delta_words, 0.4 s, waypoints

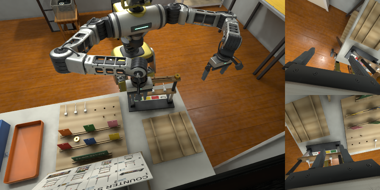R 2 651 427, 1 100 0, -98 1 -20, 46. L 395 645 579, 0 100 0, -92 0 -39, 110. Base. Camera 898, 2 83 56, 100 -3 0

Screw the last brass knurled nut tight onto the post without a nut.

R left 120 down 73 near 58 ccw 1 L right 0 B500500500
